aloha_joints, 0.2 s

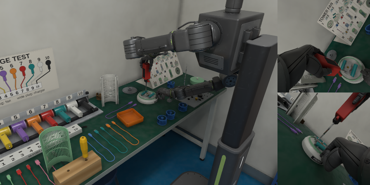R joints -1 8 -40 75 -75 -33 94, 467 -53 836, 51 3 -86, 86 4 51, 0, tips 17 37 67, 14 43 105, 5 37 63, -9 34 56, -19 32 50. L joints 72 18 -96 92 36 -67 69, 538 -20 1040, 2 8 -100, -95 30 1, 35, tips 15 -16 104, 18 -64 106, 3 -63 106, -10 -62 102, -23 -59 92. Torso joints 917. Base. Camera -360 953 1582, 62 -62 -48, -70 -72 2
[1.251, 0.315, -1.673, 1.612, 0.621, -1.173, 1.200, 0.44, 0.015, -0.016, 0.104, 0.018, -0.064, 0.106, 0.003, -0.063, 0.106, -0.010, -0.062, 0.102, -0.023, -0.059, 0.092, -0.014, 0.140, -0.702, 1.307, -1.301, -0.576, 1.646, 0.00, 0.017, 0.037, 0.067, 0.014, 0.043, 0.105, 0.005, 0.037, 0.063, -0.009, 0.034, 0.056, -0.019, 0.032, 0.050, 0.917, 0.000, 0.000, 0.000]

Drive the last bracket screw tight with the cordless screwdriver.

[1.249, 0.314, -1.677, 1.607, 0.614, -1.173, 1.199, 0.25, 0.016, -0.058, 0.084, 0.017, -0.037, 0.097, 0.004, -0.048, 0.101, -0.010, -0.055, 0.100, -0.023, -0.060, 0.092, -0.005, 0.136, -0.702, 1.280, -1.305, -0.571, 1.656, 0.00, 0.018, 0.037, 0.068, 0.014, 0.043, 0.105, 0.005, 0.037, 0.063, -0.009, 0.034, 0.056, -0.019, 0.032, 0.050, 0.916, 0.000, 0.000, 0.000]
